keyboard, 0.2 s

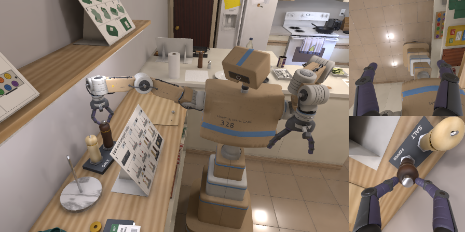R -390 685 956, 1 100 0, -94 1 -35, 35, tips 0 -26 146, 0 26 147. L 454 559 607, 0 100 0, -98 0 21, 126, tips 0 75 146, 0 -74 147. Base. Camera 902, 0 56 83, 100 -1 0

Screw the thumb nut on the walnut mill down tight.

R> s1 q23
